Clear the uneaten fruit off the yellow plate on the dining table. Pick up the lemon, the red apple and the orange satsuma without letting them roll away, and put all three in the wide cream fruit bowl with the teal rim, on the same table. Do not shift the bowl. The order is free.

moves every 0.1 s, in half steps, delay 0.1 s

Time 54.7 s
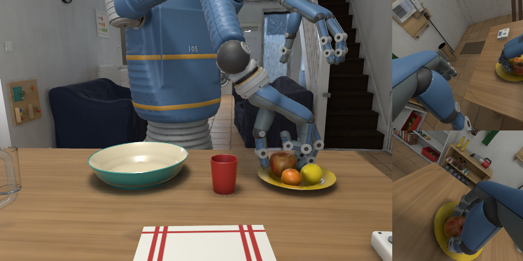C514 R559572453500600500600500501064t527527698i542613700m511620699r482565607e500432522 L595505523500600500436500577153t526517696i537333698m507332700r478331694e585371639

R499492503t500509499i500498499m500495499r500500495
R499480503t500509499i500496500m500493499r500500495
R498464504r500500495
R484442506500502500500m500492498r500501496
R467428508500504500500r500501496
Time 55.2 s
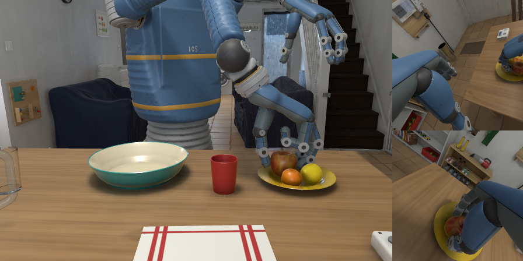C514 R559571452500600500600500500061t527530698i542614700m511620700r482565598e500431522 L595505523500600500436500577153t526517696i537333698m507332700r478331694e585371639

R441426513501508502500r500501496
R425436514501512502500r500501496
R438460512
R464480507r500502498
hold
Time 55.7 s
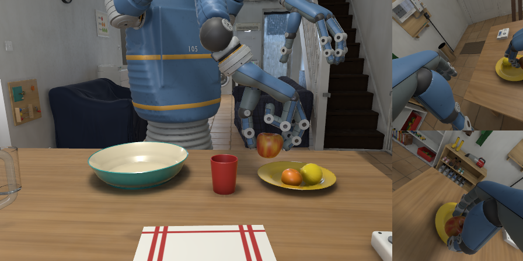C514 R550558454500600499600500495061t527530698i542614700m511619700r482567592e497415526 L595505523500600500436500577153t526517696i537333698m507332700r478331694e585371639

hold
hold
R470486508501506502500
R437478514501512502500
R399472518500520500500
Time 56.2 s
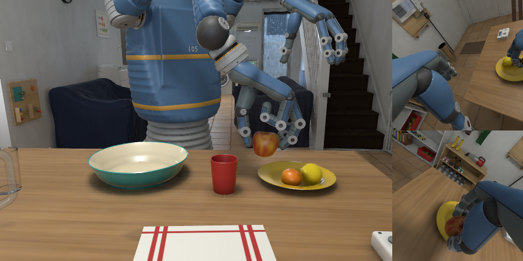C514 R547558454500600500600500494061t527530698i542614700m511619700r482568591e496415526 L595505523500600500436500577153t526517696i537333698m507332700r478331694e585371639

R380472523500524500500e456444491
R369476523501526502500e452448489
R364480524501526502500e453454488
R364486524504526502500
R365490526504528502500
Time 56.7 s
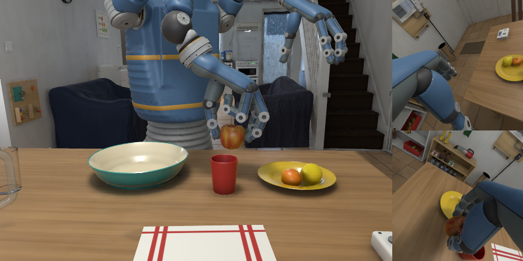C514 R522553458500600499597500477061t527530698i542614700m511619700r482568591e487400526 L595505523500600500436500577153t526517696i537333698m507332700r478331694e585371639

R365494526504528502500
R364498527502528503500
R364502527502528503500
R364506527502528503500
R364512527502526503500
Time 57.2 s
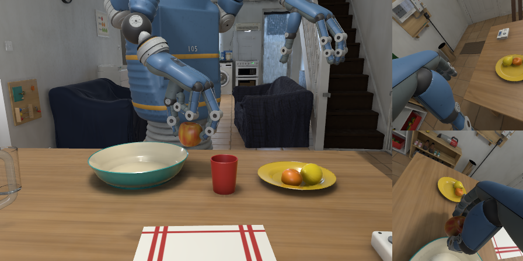C514 R494552463501600499590499457061t527530698i542614700m511619700r482568591e477392524 L595505523500600500436500577153t526517696i537333698m507332700r478331694e586371638

R364518524502524503500e459514465
R367526524502524503500e460526459
R374534524504522502500e459534453
R387542523502518503500
R409550518502514503500
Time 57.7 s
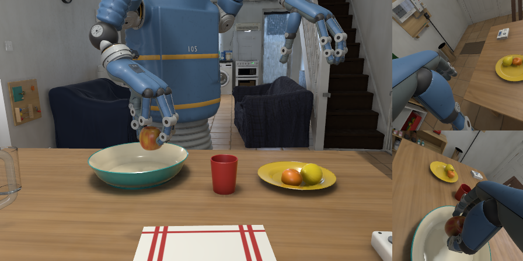C514 R466557467501600499581499441061t527530698i542614700m511619700r482568591e466394516 L595505523500600500436500577153t526517696i537333698m507332700r478331694e586372639

R440558514
R470558508
R489550505
R496538505
R499520503
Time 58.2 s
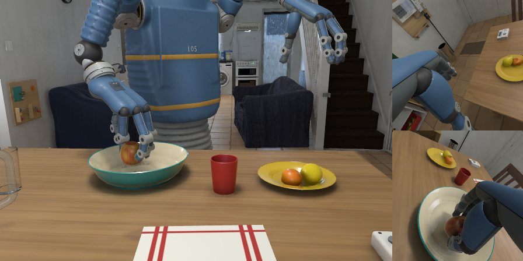C514 R453569469500600501577500436061t527530698i542614700m511619700r482568591e461405507 L595505523500600500436500577153t526517696i537333698m507332700r478331694e586372639

Rt499507500m500494499
R501498502t500502500i500499500m500498500
Rt500499500i500501500m500501500
Rt500498500i500503500m500503500
Rt500498500i500504500m500504500
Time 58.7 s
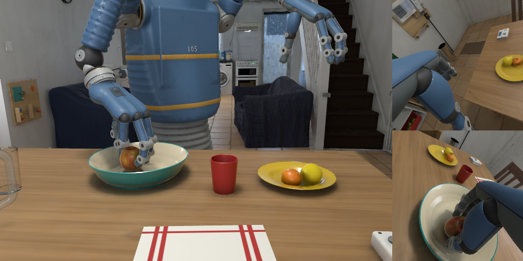C514 R452572470499600501577501436062t527529698i542614700m511620700r482568591e461407506 L595505523500600500436500577153t526517696i537333698m507332700r478331694e586372639

Rt500497500i500505500m500504500
Rt500493500i500510500m500505500r500498507
Rr500498508
Rt500498500r500499509
Rr500498508
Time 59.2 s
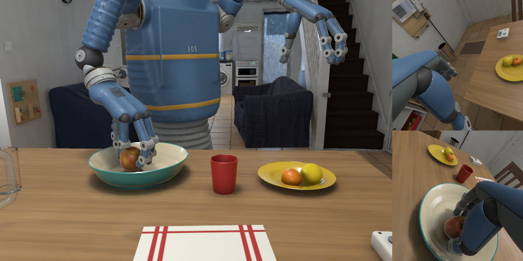C514 R453572469499600501577501436079t527521698i542625700m511627700r482566597e461408506 L595505523500600500436500577153t526517696i537333698m507332700r478331694e586372639

Rt500502500r500498507
hold
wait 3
R501496504
hold
hold
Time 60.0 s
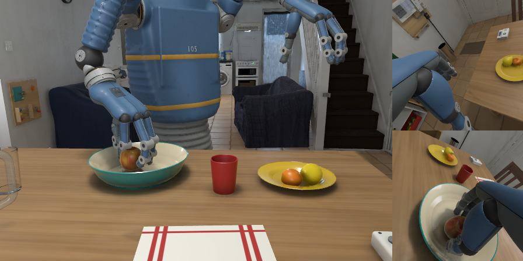C514 R453572469499600501577501436078t527523698i542626700m511627700r482564606e461407506 L595505523500600500436500577153t526517696i537333698m507332700r478331694e586372639

R502472503
R507446503500502500500t499504500i500496500m500495500
R533420495t500503499i500499500m500498499
R562414488499504498500t500506499i500497500m500497499r500501497e536434558
R594426478499506498500t500501500i500499500r500500501e551444562
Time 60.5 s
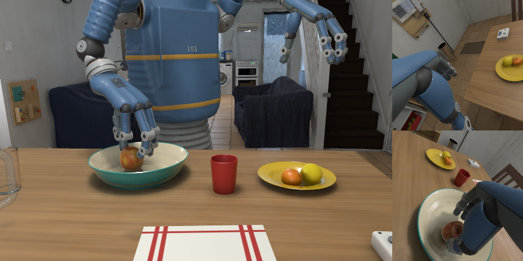C514 R455564469500600500576500435072t527526698i542624700m511624699r482564606e462401509 L595505523500600500436500577153t526517696i537333698m507332700r478331694e586372639

R612440473497508499500t500503500i500498500m500497500r500500499e560460561
R621454469497508499500t500500501m500498500r500500502e561474555
R624462469496510498500t500503500i500498500m500499500r499500500
R627468470495510496500t500499500i500499500r500500501
R628474472494510494500
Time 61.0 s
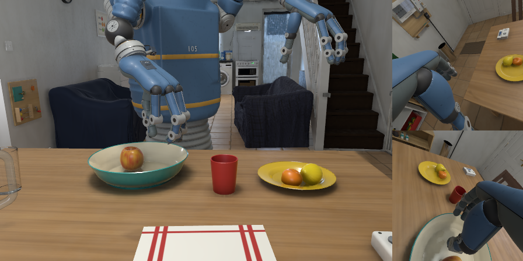C514 R479553463500600500572500430067t527529698i542622700m511622699r481565606e473391523 L595505523500600500436500577153t526517696i537333698m507332700r478331694e586372638

R628476472494510494500
R629480469494510494500e555516535
R629482469494512494500e557522534
R629486469494512494500e556528530
R630488471494512494500e556532525
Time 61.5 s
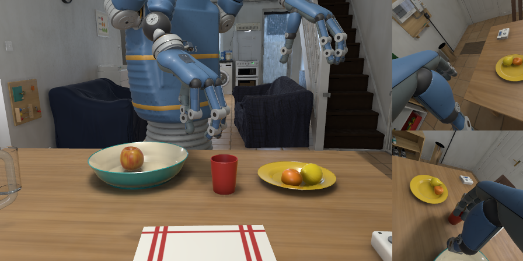C514 R506549456502600497566496425068t527527698i542621700m511622699r482565606e485390532 L595505523500600500436500577153t526517696i537333698m507332700r478331694e585372638

R630490471494512494500e553536522
R629492469494512494500e554542519
R629496469494512494500e553548515
R629498469494510494500e553556510
R630500468494510494500e552562509
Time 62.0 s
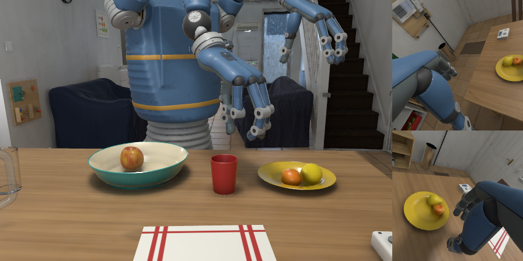C514 R534548448504600495558494419068t527527698i542621700m511622699r482565606e494395538 L595505523500600500436500577153t526517696i537333698m507332700r478331694e585371638

R629506469494510494500
R629508469493510493500
R624516469493510493500
R618524471493508493500
R598534477494506494500
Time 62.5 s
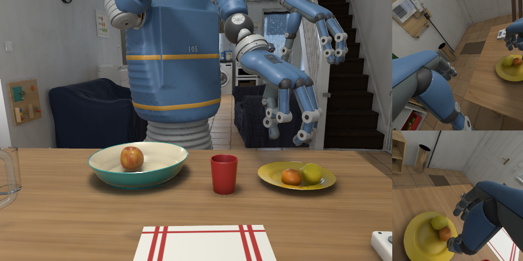C514 R561551441506600493552491415068t527527698i542621700m511622699r482565606e502405539 L595505523500600500436500577153t526517696i537333698m507332700r478331694e585371639

R570540482494506494500
R537530490
R514516496
R500502500
hold
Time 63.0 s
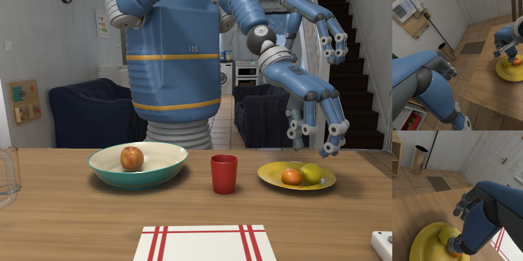C514 R573557438507599491549489413068t527527698i542621700m511622699r482565606e509418539 L595505523500600500436500577153t526517696i537333698m507332700r478331694e585371639

hold
hold
hold
hold
R496500501
hold
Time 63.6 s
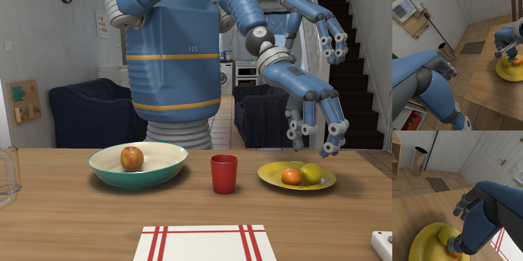C514 R573557438508599490549487414068t527527698i542621700m511622699r482565606e510419541 L595505523500600500436500577153t526517696i537333698m507332700r478331694e585371639

hold
hold
hold
R499514503
R499532503503498501500
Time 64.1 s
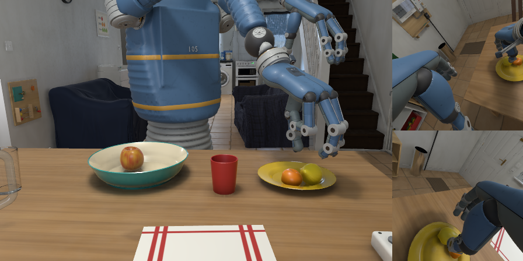C514 R573558438508599490549487414068t527527698i542621700m511622699r482565606e510419540 L595505523500600500436500577153t526517696i537333698m507332700r478331694e585371639

R499552503
R498556501
R501556504
R499548506
R501538504
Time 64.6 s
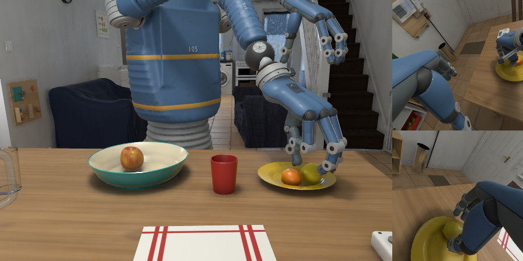C514 R573569438507599492550490414068t527527698i542621700m511622699r482565606e510427537 L595505523500600500436500577153t526517696i537333698m507332700r478331694e585371639

R498528504
R499516503
hold
hold
Rt500504500i500496500m500497500
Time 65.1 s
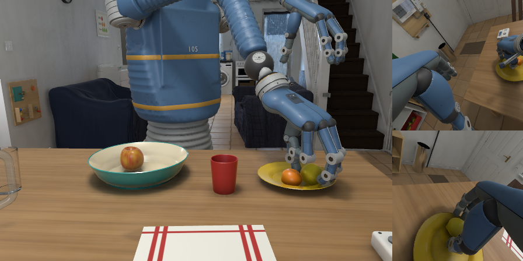C514 R573574438508599492550489414068t527527698i542621700m511622699r482565606e512433538 L595505523500600500436500577153t526517696i537333698m507332700r478331694e585371639

Rt500512500i500488500m500489500
Ri500488500m500489500
Rt500511500i500488500m500489500
Rt500510500i500488500m500488500
Rt500501499i500498499m500499499
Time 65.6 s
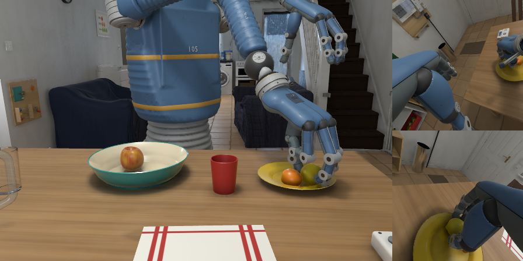C514 R573574438508599491550489414048t527536699i542608700m511611700r482565606e513433538 L595505523500600500436500577153t526517696i537333698m507332700r478331694e585371639

R498500504t500509498i499495498m500495498r500500498
Rt501515497i499493498m500493498r500500495
R498496504t501516498i499491499m500491499
R498488504m500492498r500500495
R498476504r500500495
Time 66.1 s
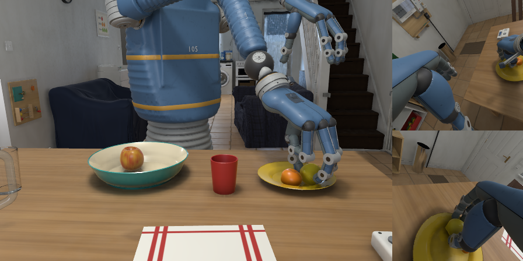C514 R573574438508599491549489414045t527536699i542606700m511609700r482565601e513433538 L595505523500600500436500577153t526517696i537333698m507332700r478331694e585371639

R498456504r500501495
R495438503r500501496
R484426508r500501496
R475426510r500501496
R478446510r500501496
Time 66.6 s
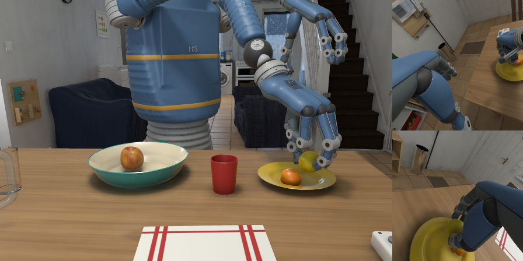C514 R571564438508599490549488414045t527536699i542606700m511609700r482566594e511425539 L595505523500600500436500577153t526517696i537333698m507332700r478331694e585371639

Rr500502497
hold
Rr499502499
hold
hold
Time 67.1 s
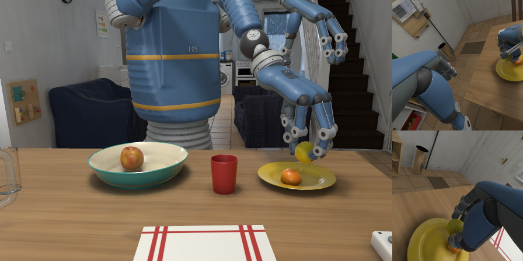C514 R569559439508599491550489414045t527536699i542606700m511609700r481569590e509418539 L595505523500600500436500577153t526517696i537333698m507332700r478331694e585371639

hold
R499494506
R499492506
hold
hold
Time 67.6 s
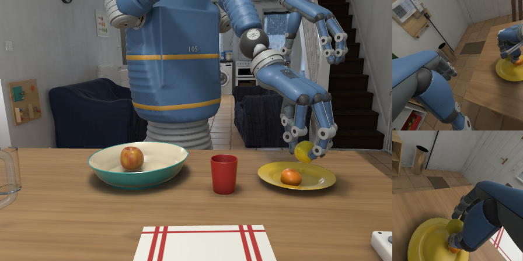C514 R569559439508599491549489414045t527536699i542606700m511609700r481569590e509418539 L595505523500600500436500577153t526517696i537333698m507332700r478331694e585371639

hold
R477476508501502502500
R451456516
R416438523501502502500e476438507
R396438532504502502500
R379448535505502504500
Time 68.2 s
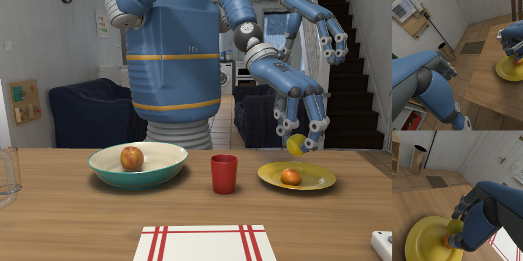C514 R565555440507599491549489413045t527536699i542606700m511609700r481569590e507411542 L595505523500600500436500577153t526517696i537333698m507332700r478331694e585371639

R370460537506504506500
R367472539508504504500
R367480539508504504500
R364488538509504506500
R364494538e453464474
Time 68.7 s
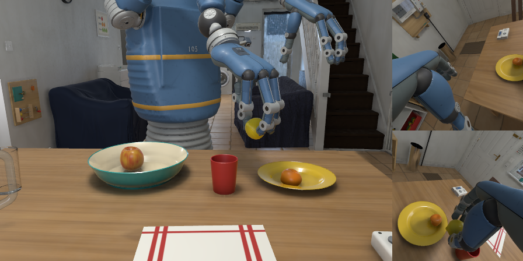C514 R537545447506600492547490412045t527536699i542606700m511609700r481569590e502397547 L595505523500600500436500577153t526517696i537333698m507332700r478331694e586372639

R363502539509504506500e457474469
R364508538
R364514538508504504500
R366522537506504506500
R367530539507504507500
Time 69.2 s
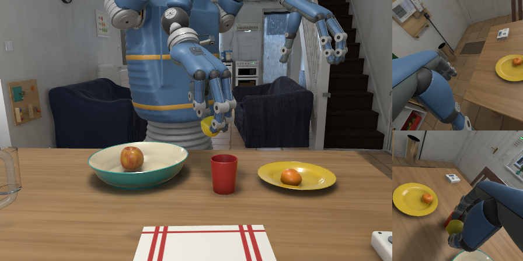C514 R508545454504600495545494411045t527536699i542606700m511609700r481569590e495391544 L595505523500600500436500577153t526517696i537333698m507332700r478331694e586371638

R370540537e474524447
R376550535506504506500e479538440
R385562534e485556435
R405574528505504504500e494570434
R428580522e503580440
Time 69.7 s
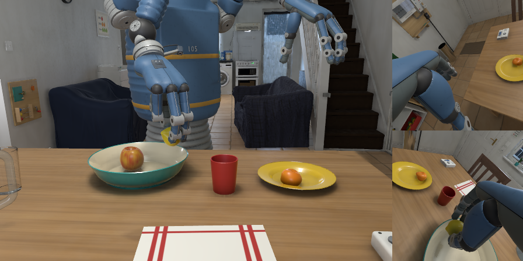C514 R481554461502600498543498410045t527536699i542606700m511609700r481569590e490395534 L595505523500600500436500577153t526517696i537333698m507332700r478331694e586372638

R458578513e511580452
R478568507e515574466
R493554504e516562477 L501498504
R498538504e514546486
R501520504e509530492
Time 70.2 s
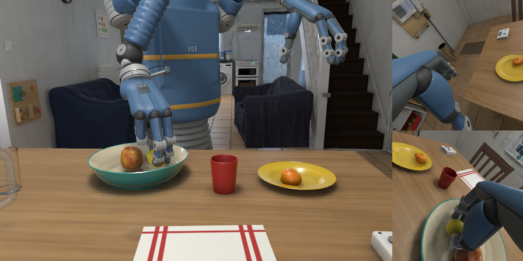C514 R472571464501600500542500409045t526536699i542606700m511609700r481569590e491410524 L595505523500600500436500577153t526517696i537333698m507332700r478331694e586372638

R499506503i499493498e505516497
Rt500510498i499498499m500497499r501498504e504508499
R499500503501500502500t500501499i499507500m500505500r501496510
R499500503t500495499i500512499m500509499r500498509
Rt500494499i500511499m500508499r500497511
